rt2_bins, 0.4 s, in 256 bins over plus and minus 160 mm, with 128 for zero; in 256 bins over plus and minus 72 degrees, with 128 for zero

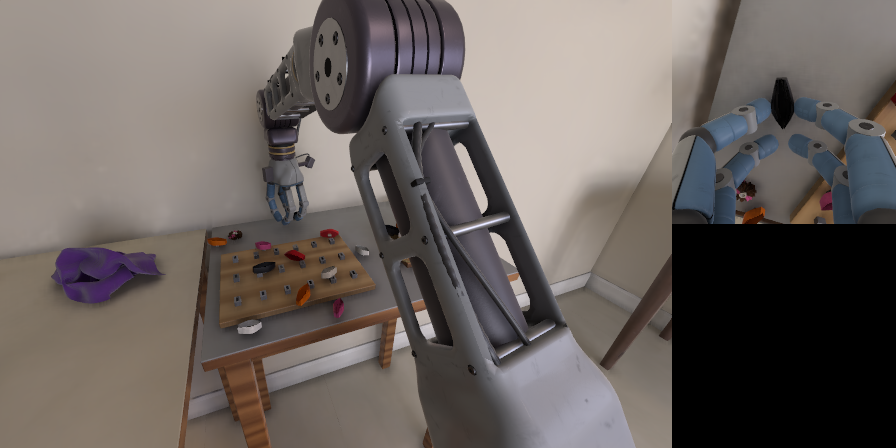R 954 72 39, 1 0 -100, -89 -45 -1, 18, tips 19 -18 147, 18 16 147, -18 11 147, -18 -13 146. Base. Head -19 28. Camera 328 160 344, 83 -29 -47, -33 -94 0

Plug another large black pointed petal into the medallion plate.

0 73 71 160 128 128 169 255 128 147 120 128 103 116 128 105 114 128 150 115 128 128 128 128 128
